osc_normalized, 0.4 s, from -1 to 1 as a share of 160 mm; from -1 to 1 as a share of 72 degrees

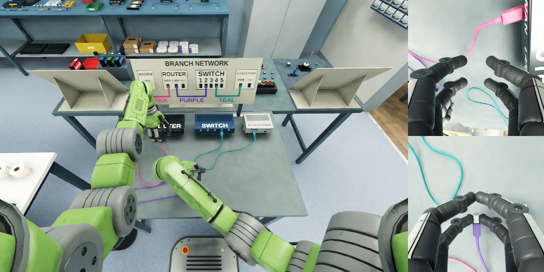R 417 39 48, 30 -33 -90, -95 -6 -29, 0, tips 18 -7 146, 18 6 146, -18 10 146, -18 -11 146. L 593 206 96, -25 -20 -95, 92 -34 -17, 25, tips 18 21 147, 18 -20 146, -18 -20 147, -18 21 147. Base. Head 0 54. Camera 107 1 782, 59 0 -81, 0 -100 0

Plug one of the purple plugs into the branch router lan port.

[0.259, 0.136, 0.106, -0.056, -0.395, -0.123, 1.00, 0.000, 0.000, 0.000, 0.000, 0.000, 0.000, 0.000, 0.000, 0.000, 0.000, 0.000, 0.000, -0.199, -0.250, 0.081, 0.000, 0.000, 0.000, 0.60, 0.000, 0.000, 0.000, 0.000, 0.000, 0.000, 0.000, 0.000, 0.000, 0.000, 0.000, 0.000, 0.000, 0.000, 0.000, 0.000, 0.000]
